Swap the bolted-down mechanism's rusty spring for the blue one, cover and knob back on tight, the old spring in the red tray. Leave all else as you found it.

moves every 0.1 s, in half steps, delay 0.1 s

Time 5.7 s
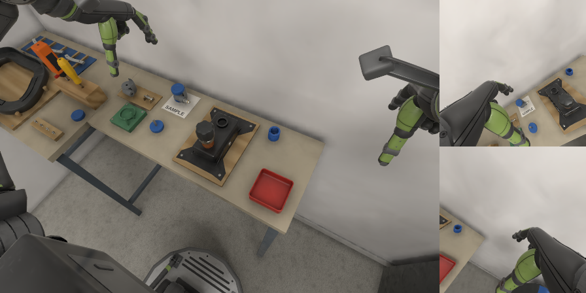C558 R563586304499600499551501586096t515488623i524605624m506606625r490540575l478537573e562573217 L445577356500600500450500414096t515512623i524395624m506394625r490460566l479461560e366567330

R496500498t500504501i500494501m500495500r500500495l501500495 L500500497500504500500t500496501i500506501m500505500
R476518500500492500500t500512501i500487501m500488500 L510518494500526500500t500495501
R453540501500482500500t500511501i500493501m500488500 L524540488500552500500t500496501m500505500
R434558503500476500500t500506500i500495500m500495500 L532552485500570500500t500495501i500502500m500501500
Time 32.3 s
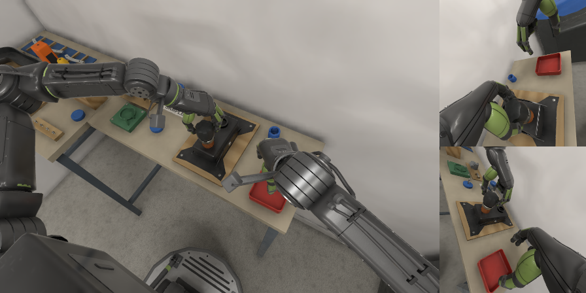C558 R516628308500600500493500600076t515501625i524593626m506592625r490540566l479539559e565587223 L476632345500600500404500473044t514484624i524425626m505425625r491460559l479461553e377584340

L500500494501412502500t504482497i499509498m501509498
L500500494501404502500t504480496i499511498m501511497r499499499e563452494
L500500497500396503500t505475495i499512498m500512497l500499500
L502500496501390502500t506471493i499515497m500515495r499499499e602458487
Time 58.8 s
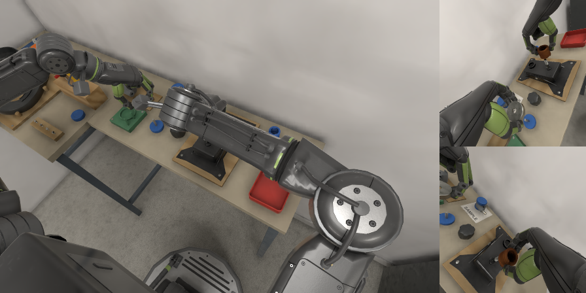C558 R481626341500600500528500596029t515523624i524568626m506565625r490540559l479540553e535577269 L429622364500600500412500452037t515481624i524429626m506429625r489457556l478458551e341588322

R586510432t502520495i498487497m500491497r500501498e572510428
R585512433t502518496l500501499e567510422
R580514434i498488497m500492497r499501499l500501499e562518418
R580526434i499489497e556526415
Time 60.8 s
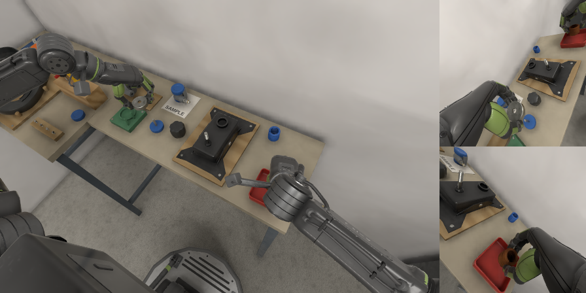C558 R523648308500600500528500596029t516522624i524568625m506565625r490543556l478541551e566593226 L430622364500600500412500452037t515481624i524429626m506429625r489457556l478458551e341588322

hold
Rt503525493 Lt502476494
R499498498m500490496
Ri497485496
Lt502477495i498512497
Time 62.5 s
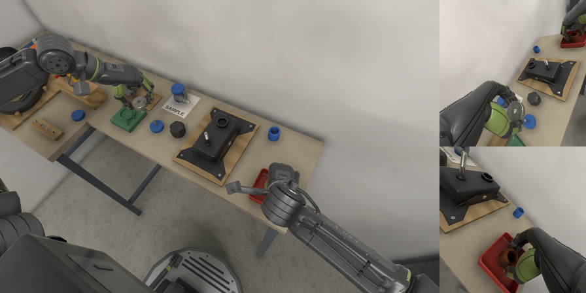C558 R522659309500600500528500596029t515522624i523568626m506565625r490543556l478541551e566598227 L430622364500600500412500452037t515481624i524429626m507429626r489457556l478458551e341589323

Lt502475494
Rt502517496i499490497m500494498
Rt500506499i500496499m500498499
Rt500499500i500501500m500501500
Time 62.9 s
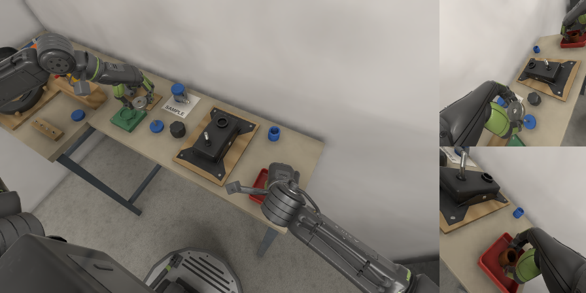C558 R522659309500600500528499596029t516522624i523568626m506565625r490543556l478541551e566598227 L430622364500600500412500452037t516481624i524429626m507429625r489457556l478458551e341589323

Rt500497500i500503500m500503500
Rt500495500i499505500m500505500
Rt500492500i500510500m500513500r500498504l500500503 Lt502476494i498512497m500511496
Rt500495500i500507500m500510500r500499503l500499503
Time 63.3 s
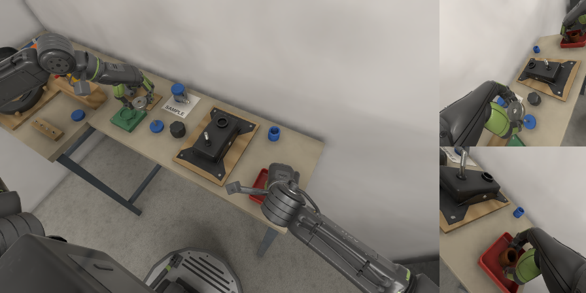C558 R522659309500600500528500596035t515519624i524571626m506568625r490543556l478541551e566598227 L430622364500600500412500452037t516481624i524429626m507429625r489457556l478458551e341589323

Rt500499500r500498507l501498506
R500494497r500500504l500499504
R500474497t500502500r500500504l500500503
R502454499r500500502l500500502
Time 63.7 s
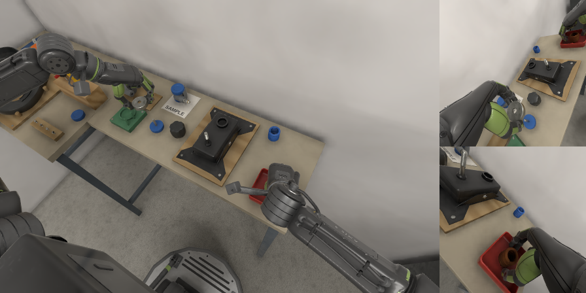C558 R522658308500600500528500596047t515515624i524578626m506578625r490541562l478540557e566597227 L430622364500600500412500452037t516481624i524429626m507429625r489457556l478458551e341589323

R503446510500506500500r500500502
R504450526500516500500
R507470552500530500500r500500502l501500501
R511494575500544500500r500499501e468486588
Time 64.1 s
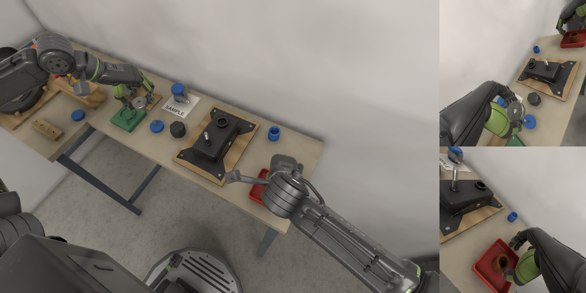C558 R523649311500600500533500594047t515516624i524578626m506578625r490541564l478540558e565594229 L430622364500600500412500452037t516481624i524429626m507429625r489457556l478458551e341589323

R512506585500550500500r500499501e460490595
R512504587502550499500l500499501
R512506585502550499500
R513504586503550500500
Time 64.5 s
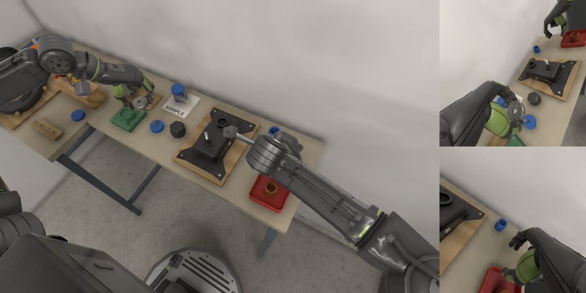C558 R526649329500600500563500578047t515516624i524578626m506578625r490540566l479539559e557592249 L430622364500600500412500452037t516481624i524429626m507429625r489457556l478458551e341589323

R515506585503550500500
R515506582502550499500
R510506570500544500500e424512571
R509504553500534500500e430504557
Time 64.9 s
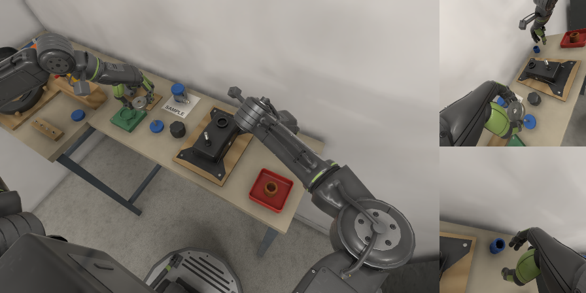C558 R529651350500600500589500545047t515516624i524578626m506578625r490540566l478539560e538595271 L430622364500600500412500452037t516481624i524429626m507429625r489457556l478458551e341589322

R506502532502520499500e453502535
R505500512502508499500e479508515
R504498502e494506502
hold
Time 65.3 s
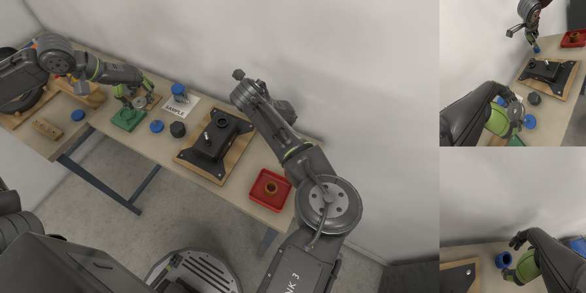C558 R530652356500600500594500533047t515516624i524578626m506578625r490540566l478539560e532596275 L429622364500600500413500452037t516481624i524429626m507429625r489457556l478458551e341588322

hold
hold
hold
R502510496t500496500i500504500m500504500
R502522493
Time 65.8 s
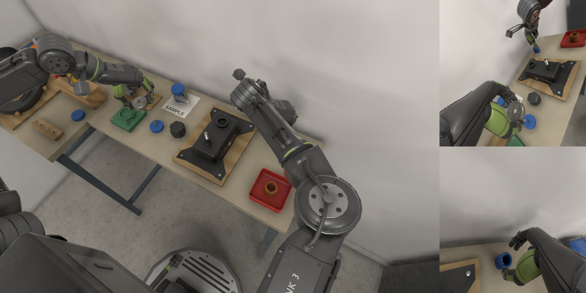C558 R530652357500600500594500533047t515516624i524578626m506578625r490540566l478539560e532596275 L430622364500600500412500452037t516481624i524429626m507429625r489457556l478458551e341588322

R502530493i500503500
R502528496
R500522497
R500512497
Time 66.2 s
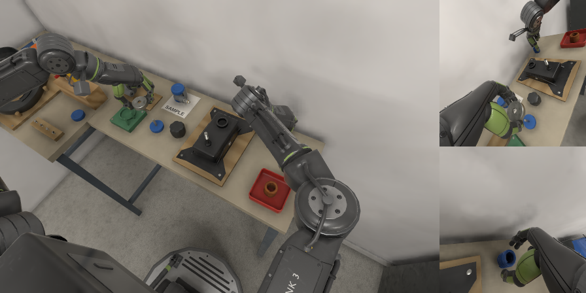C558 R530658356500600500594500533054t515513624i524581626m506582625r490540566l478539560e532600275 L430622364500600500412500452037t516481624i524429626m507429625r489457556l478458551e341588322

R500504497
hold
hold
Rt500513500i500488500m500488500
hold
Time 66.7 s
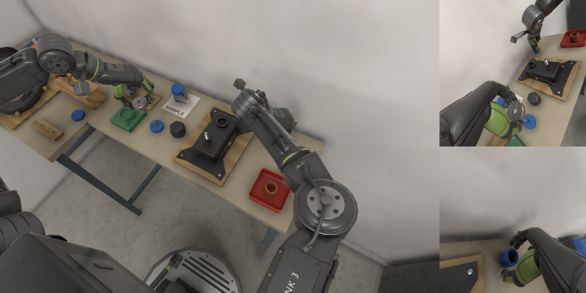C558 R530660356500600500594500533054t515512624i524581626m506582625r490540566l478539560e532600275 L430622364500600500412500452037t516481624i524429626m507429625r489457556l478458551e341588322

R500498497t500512500i500488500m500488500
Rt500499500i500493500
Rt500500499i500498500m501500500
Rt501515496i499492498m500495498r500500499l500501499
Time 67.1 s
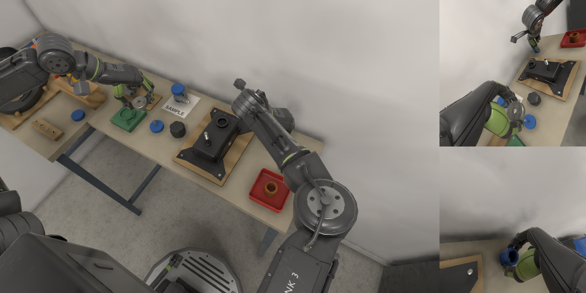C558 R530660356500600500594500533033t515522625i524570626m506570625r490540566l478539560e532600275 L430622364500600500412500452037t516481624i524429626m507429625r489457556l478458551e341588322

Rt503531491i498488496m500489496r500500497l501500497
Rt503530491i498487496m499487495l501501497
R500484497500496500500t503526492i498486496r500500497
R500460497500486500500i498485495m500486495r500500497l501501497
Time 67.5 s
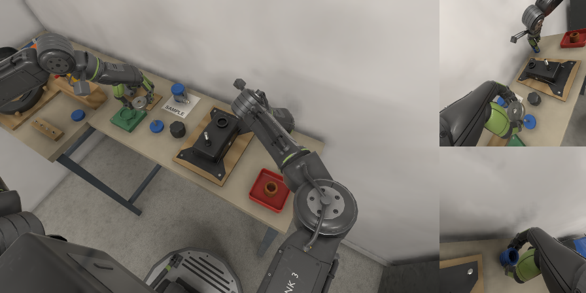C558 R530660356500600500594500533029t515525624i524569626m506569625r490540564l479539557e532600275 L430622364500600500412500452037t516481624i524429626m507429625r489457556l478458551e341588322

R500430497502476499500t503526492
R498410494502470499500i498485496m500487496r500500497e523450478
R484406490500464500500t503528490i498485496m499487495r500500497l500500498e520448477
R461414486500460500500t503530490i498484496m499486495l500500498e516454479
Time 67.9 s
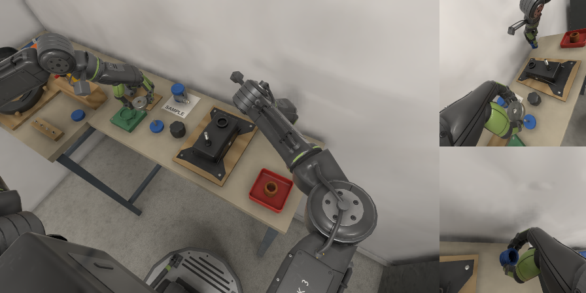C558 R530647356501600500588499548029t515524624i524568625m506568625r490540561l479540554e536594272 L430622364500600500412500452037t516481624i524429626m507429625r489457556l478458551e341588322

R438434482500460500500r500501497l500500498e508466485
R422452480500462500500t502528491m500487495l500501498e500476494
R414464476498464501500t502526491i497485495e496480498
R410468475498464501500t502524492i497486496m500489496r499501499
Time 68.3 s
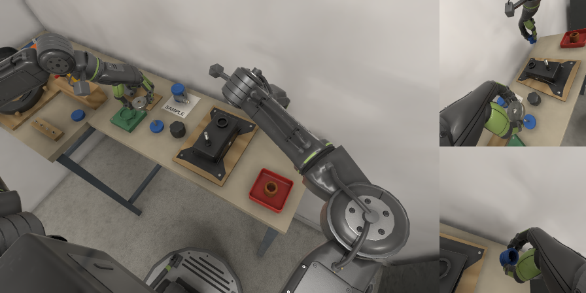C558 R517633353501600500570499571029t515525624i525568626m505568625r490541557l479540552e539585268 L430622364500600500412500452037t516481624i524429626m507429625r489457556l478458551e341589322

R410470475500466500500t502523493i498487496l500501499
R410472475501466502500m500490496r499502499
R408482476500466500500
R408492476500468500500 Lt503475494m499511496
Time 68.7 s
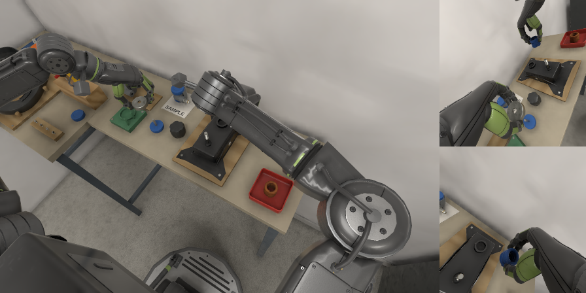C558 R498627348500600500549499587029t515524624i524568626m505568625r490542556l478542551e537582269 L430622364500600500412500452037t516481624i524429626m507429625r489457556l478458551e341588322

R418502478498472501500e479498515
R439506481498478501500e484498511
R464506489500488500500e488498508
R484502493501494502500
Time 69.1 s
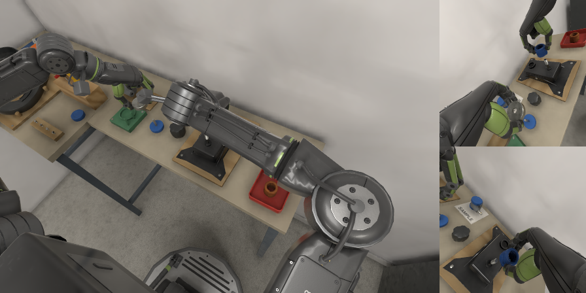C558 R480627344500600500530500595029t515524624i525568626m505568625r490543556l478542551e533581272 L429622364500600500412500452037t517481624i524429626m506430625r489457556l478458551e341588323

R493498495 Lt501474494i498513497
hold
hold
hold
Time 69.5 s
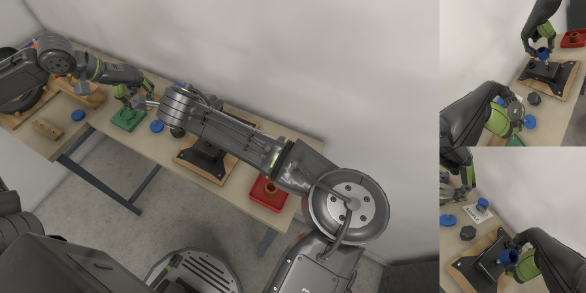C558 R478627344500600500527500596029t515524624i525568626m505568625r490543556l478542551e532581272 L430622364500600500412500452037t516481624i524429626m506430625r489457556l478458551e341588323

hold
hold
R503510497 Lt501475494
R502524499
R500536497
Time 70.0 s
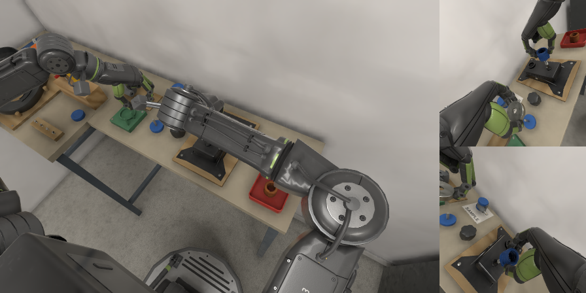C558 R478629344500600500528500596029t515524624i525568626m505568625r490543556l478542551e532582272 L430622364500600500412500452037t516481624i524429626m506430625r489457556l478458551e341588323

R500544497
R500546497
R500544497
R500536497
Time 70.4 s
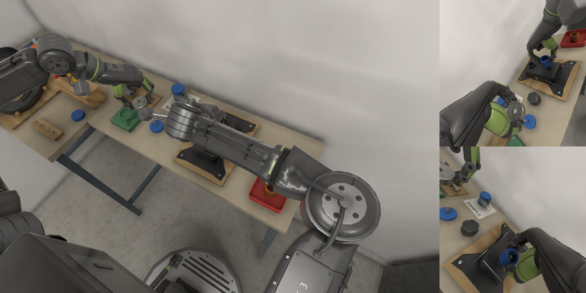C558 R478639344500600500528500596029t515524624i525568626m505568625r490543556l478542551e533587273 L430622364500600500412500452037t516481624i524429626m506430625r489457556l478458551e341588323

R500528497 Lt500475494
R500514497
Rt503524493i497486496m501489496
hold
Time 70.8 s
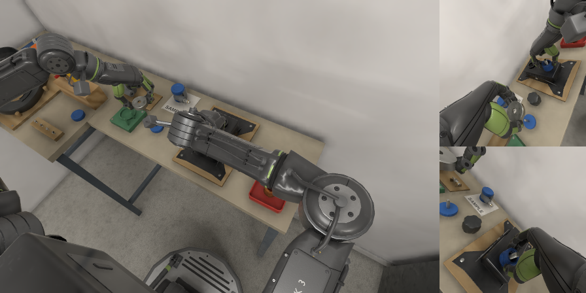C558 R477645344500600500527500596029t515524624i525568626m505568625r490543556l478542551e533591274 L430622364500600500412500452037t515481624i524429626m506429625r489457556l478458551e341588323

hold
Rt501513497i499493498m500495498
Rt499500500i501500500m499500500
Rt500498500i500502500m499502500
Rt500496500i500504500m499504500
Rt500491500i500511500m500511500r500499502l500499501
Rt500484499i499517499m500516500r501497503l501498505
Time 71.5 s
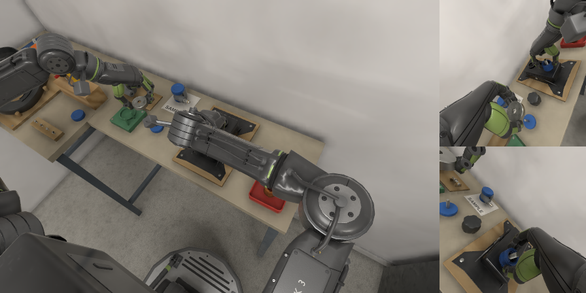C558 R478644344500600500528500596034t515521624i524571626m506570625r490543556l478542551e533591274 L430622364500600500412500452037t515481624i524429626m506429625r489457556l478458551e341588323

Rt500488500i499513500m501512501r500498506l500499504
Ri499506500m501506500r500499504l501498504
Rt500499500l500499504
Rr500501504l501499504
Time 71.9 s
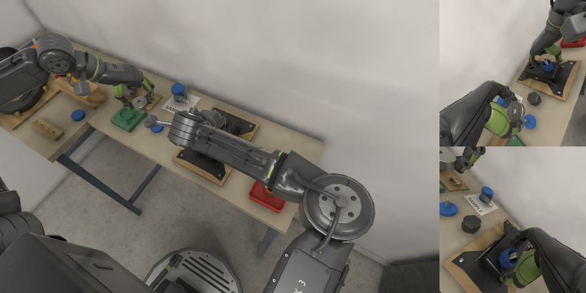C558 R478645344500600500528500596063t515508624i524586626m506585625r490540561l478540555e533591274 L430622364500600500412500452037t515481624i524429626m506429625r489457556l478458551e341588323

R500484497
R500460497r500500502e496476498
R506438492r500500502l500500501e501462492
R514430485500498500500
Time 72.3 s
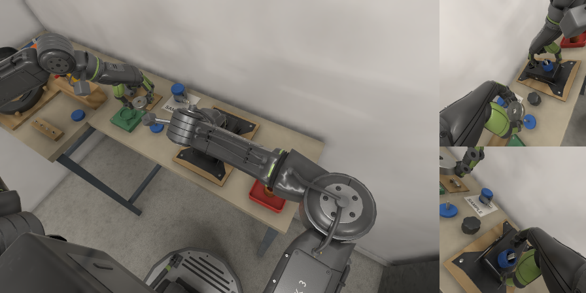C558 R478639344500600500527500596062t515508624i524585626m507585625r490541564l479539559e533587273 L430622364500600500412500452037t515481624i524429626m506429625r489457556l478458551e341588323

R534444469500492500500r500499501 L515500490500494500500
R555472448500486500500 L541504481500482500500
R573492435500482500500 L565508471500470500500
R579498430500480500500e577508418 L577510463501464502500e553460528
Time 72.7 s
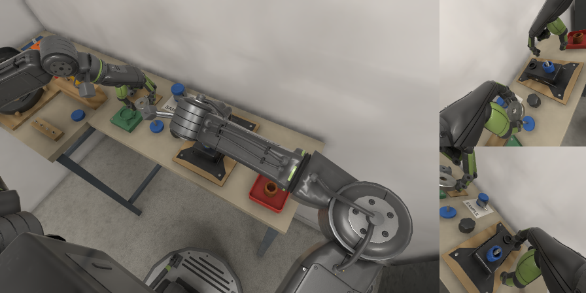C558 R484630338500600500522500598062t515508624i524585626m507585625r490540566l478539559e541584266 L433623363500600500416500446037t515481624i524429626m506429625r489457556l478458551e343587324

R576498429500480500500e569508412 L578510462503462500500e566452531
R575498431500482500500e564514408 L577510463502462499500e576452530
R573498432499482498500e557520404 L576510466499460498500
R573500432499480498500e549518397 L576512466499460498500
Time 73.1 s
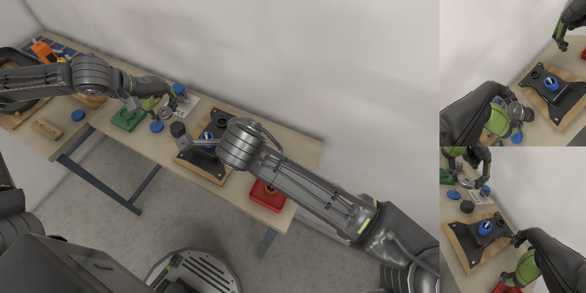C558 R501630323500600501508499600062t515508624i524585626m507585625r490540566l479539559e557586247 L450626356500600501433500426037t515481624i524429626m506429625r489457556l478458551e357577331

R567500437498482501500 L578512465500462500500
R558498445498486501500 L579516464500462500500
R540498463500490500500 L574518466500464500500
R517498483 L558516472502470499500
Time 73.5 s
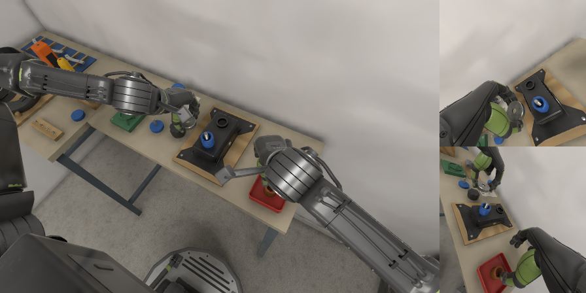C558 R515630310500600500495500600062t515508624i524585626m507585625r490540566l479539559e565590226 L467629349500600500457500410037t515481624i524429626m506429625r489457556l478458551e381569336

L537510482502480499500
L516504491499490498500t503475494m500511497e534494497
L505500496e513494497
hold
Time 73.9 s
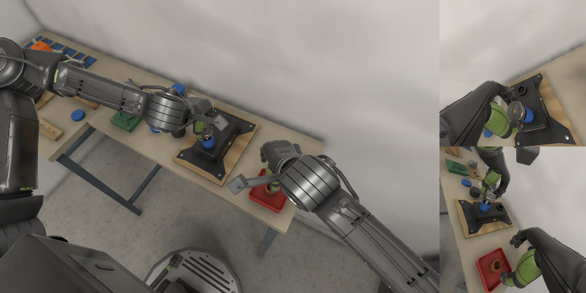C558 R518630308500600501493499600062t515508624i524585626m507585625r490540566l479539559e566591223 L476632344500600500472500404037t515481624i524429626m506429625r489457556l478458551e396567336

hold
L497498500
hold
Lt502476494
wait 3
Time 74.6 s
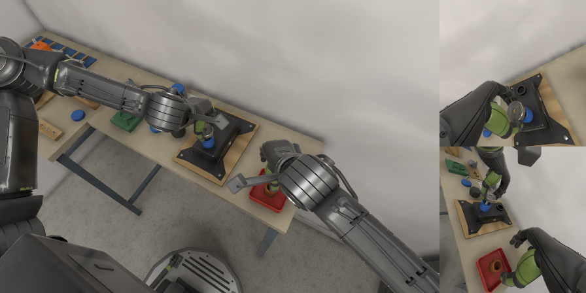C558 R518630308500600501493499600062t515508624i524585626m507585625r490540566l479539559e566591223 L477632344500600500472500404037t515481624i524429626m506429626r489457556l478458551e396567336

hold
R497498500 L494498500
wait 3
L498498501
L500502503
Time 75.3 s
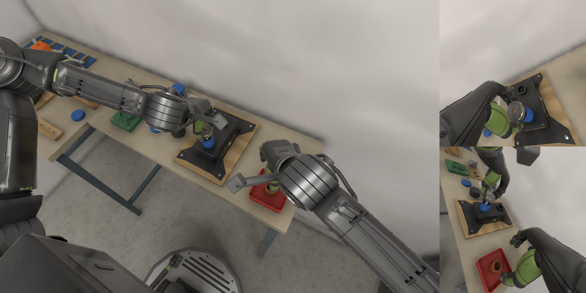C558 R518630308500600501493499600062t515508624i524585626m507585625r490540566l479539559e566591223 L476632345500600500472500404037t515481624i524429626m506429626r489457556l478458551e395567336

L498510501
L499516498
L499518498
L499516498
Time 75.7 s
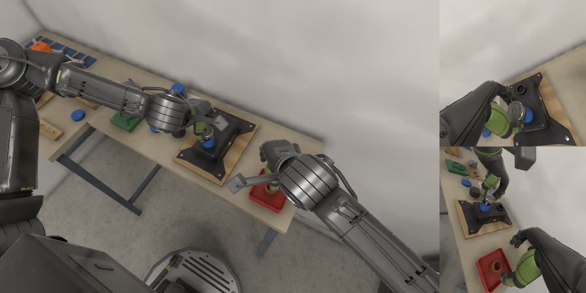C558 R518630308500600501493499600062t515508624i524585626m507585625r490540566l479539559e566591223 L476634345500600500472500404037t515481624i524429626m506429626r489457556l478458551e396568336

L497508497
hold
hold
hold
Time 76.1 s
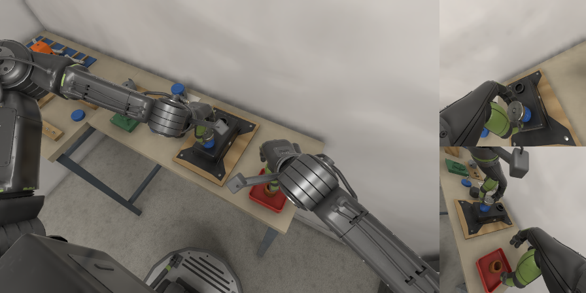C558 R518630308500600501493499600062t515508624i524585626m507585625r490540566l479539559e566591223 L476637345500600500472500404037t515481624i524429626m506429626r489457556l478458551e396569337

L500506500
L500512500
L499516498
L499514498
hold
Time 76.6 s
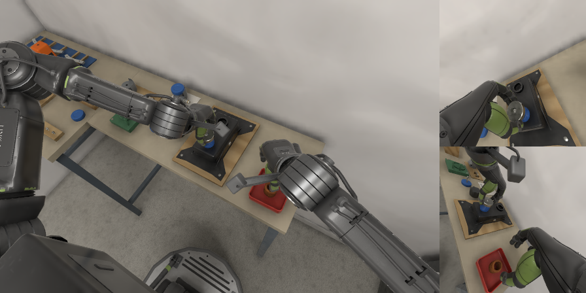C558 R518630308500600501493499600062t515508624i524585626m507585625r490540566l479539559e566591223 L476639345500600500472500404037t515481624i524429626m506429626r489457556l478458551e397571337

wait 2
L499500498t501482497i498509498m500508498
Lt500494499i499503499m500503499
Lt500501500i500499500m500499500
Lt500503500i500497500m500497500
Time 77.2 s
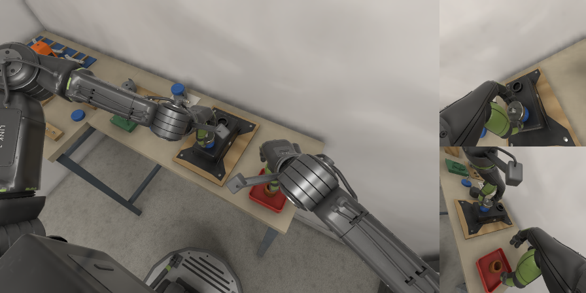C558 R518630308500600501493499600062t515508624i524585626m507585625r490540566l479539559e566591223 L477640345500600500472500404038t515482625i523428625m506429626r489457556l478458551e397571338

Lt500505500i500495500m500495500
Lt500515499i500482499m500482499r500502504l501502503
Lt500524499i500477500m500473499l500501503
Lt500519500m500478500r500502507l500501504
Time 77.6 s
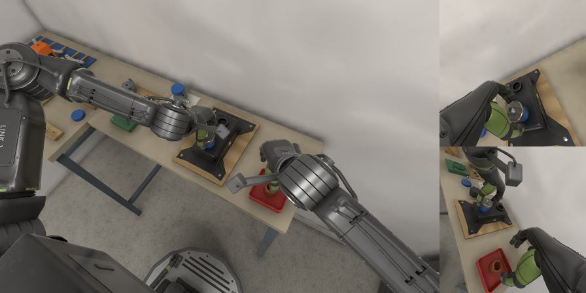C558 R518630308500600501493499600062t515508624i524585626m507585625r490540566l479539559e566591223 L477641345500600500472500404069t515496624i524412626m506412626r490459559l478459553e397571338

Lt500510500i500489500r500500504l500501502
Lr500500503l501502504
L497494500r500500502
L496472498r500500502l501501503
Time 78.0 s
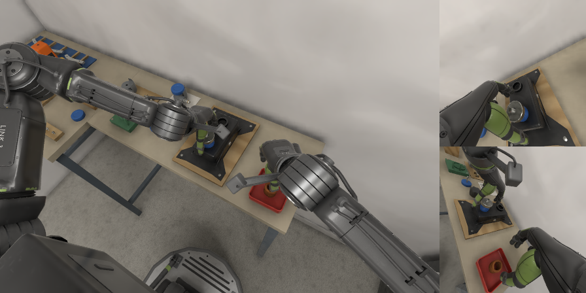C558 R518630308500600501493499600062t515508624i524585626m507585625r490540566l479539559e566591223 L476640345500600500472500404090t515506624i524401625m506400626r490459563l478461557e397571338

L494450500r500500502
L479450513r500500502l500500502e470476489
L458462528
L434488546r500501501
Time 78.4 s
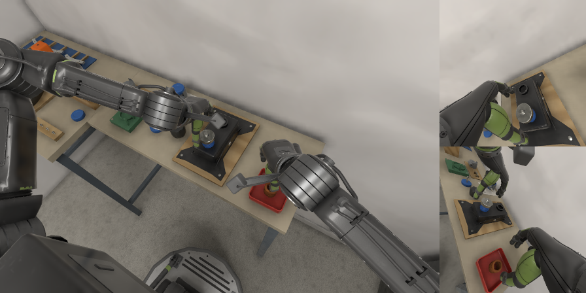C558 R518630308500600501493499600062t515508624i524585626m507585625r490540566l479539559e566591223 L472631348500600500472500404090t515506624i524401625m506400626r490459566l478461559e390567336

L422510559
L419526562500498500500
R497498500 L428534554500494500500e436530496
L443544541501482502500
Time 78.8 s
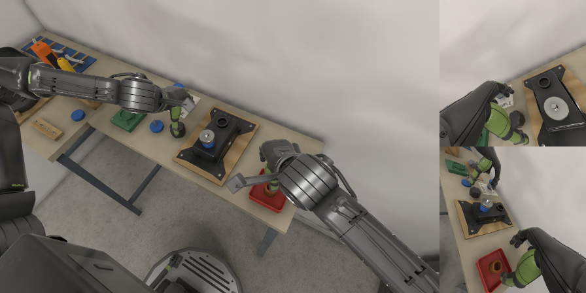C558 R517630308500600501493499600062t515508624i524585626m507585625r490540566l479539559e566591223 L457635359500600500473500404090t515506624i524401625m506400626r490460566l478461560e377573336

L461550528501470502500
L472550519500468500500
L480544514502472499500
L488528508503482500500
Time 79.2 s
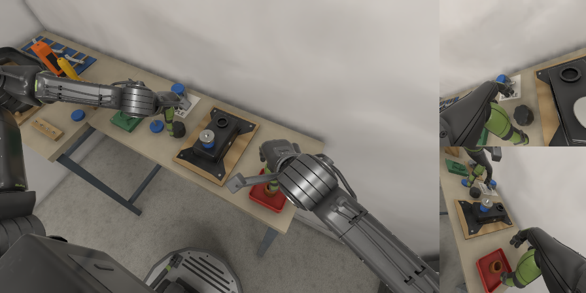C558 R518630308500600501493499600062t515508624i524585626m507585625r490540566l479539559e566591223 L449646365500600500493500400090t515506624i524401625m506400626r490460566l478461560e373578337

L493512501
hold
hold
hold
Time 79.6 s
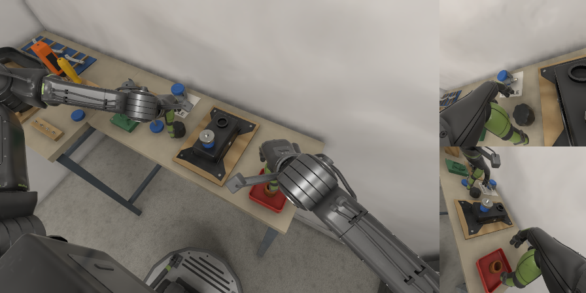C558 R517630308500600501493499600062t515508624i524585626m507585625r490540566l479539559e566591223 L448649366500600501498501400090t515506624i524401625m506400626r490460566l478461560e374580338

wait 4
L502498499
hold
L500498497
hold
hold
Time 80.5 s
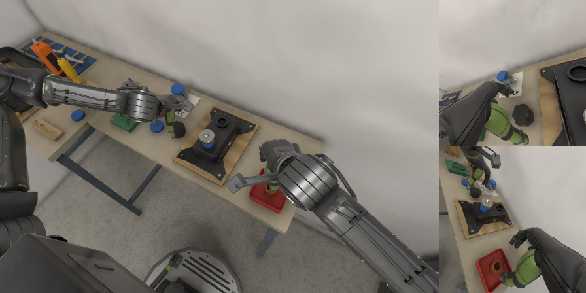C558 R517630308500600501493499600062t515508624i524585626m507585625r490540566l479539559e566591223 L448649366500600501498501400090t515506624i524401625m506400626r490460566l478461560e374580338

L499512496t500494500i500506500m500505500
L499528493t500488500i500512500m500511500
L500536494t500488500i500511500m500511500e511510507
L500534497t500489500i500511500m500511500
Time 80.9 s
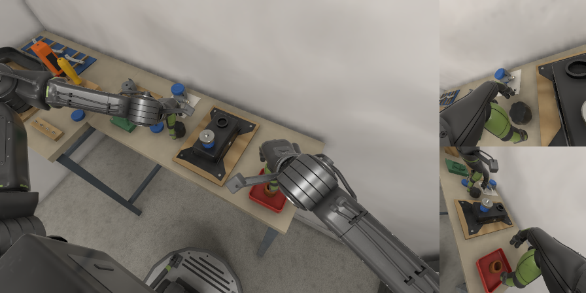C558 R517630308500600501493499600062t515508624i524585626m507585625r490540566l479539559e566591223 L448653365500600501498501400074t515498625i524409626m506407626r490460566l478461560e374581339

L500526497t500489500i500511500m500512500
L499518496t500489500i500511500m500512500
L499506498t500490500i500511500m500512500
Lt500492500i500505500m500506500
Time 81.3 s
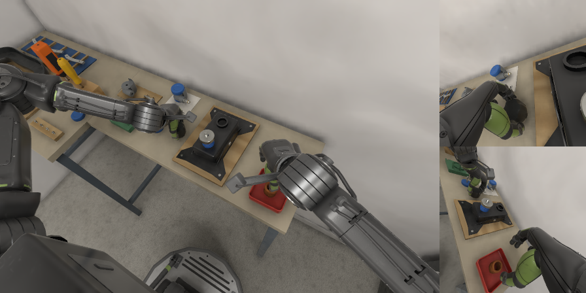C558 R517630308500600501493499600062t515508624i524585626m507585625r490540566l479539559e566591223 L449658365500600501498501400049t515485625i524422626m506421626r490460566l478461560e376583340

Lt500496500m500503499
L499494498499496498500t501480496i499508498m500509497r500499498l501499498
L499472498500484500500t503467491i498516496m500516494r500500497
L499446498500468500500t503462488i498518495m500518493l501499497
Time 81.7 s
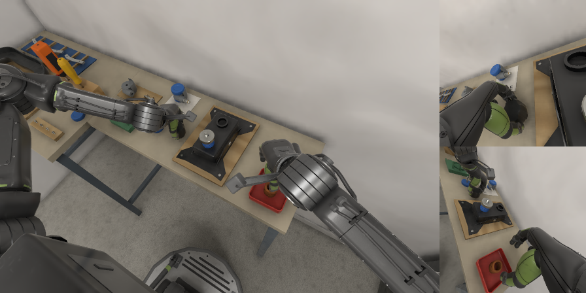C558 R517630308500600501493499600062t515508624i524585626m507585625r490540566l479539559e566591223 L448658365500600500500500400045t515484625i524424625m506423626r490459565l478461559e376583340

L503422497500452500500t503462488i498521495m500521493r500500497e537458494
L505410496500442500500t503464489i498520496m500520494r500500497l501500498e549452492
L514414488501438502500t502466490i498518496m500519495l501500498e562454492
L521430482501438502500t502470492i498516497m500517496r500500497l500500498e570464493
